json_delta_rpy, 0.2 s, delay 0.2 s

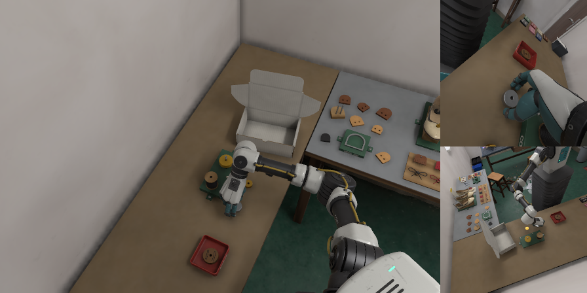R 380 -435 821, 0 0 -100, 17 99 0, 54, tips 15 13 125, 23 83 125, 7 82 125, -10 40 65, -21 39 59. Base. Camera 204 145 2051, 21 -54 -82, -95 -30 -4

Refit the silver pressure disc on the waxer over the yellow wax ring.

{"arm": {"grip": 0.59, "middle": {"middle_x": 0.0, "middle_y": -1.0, "middle_z": 0.3}}}
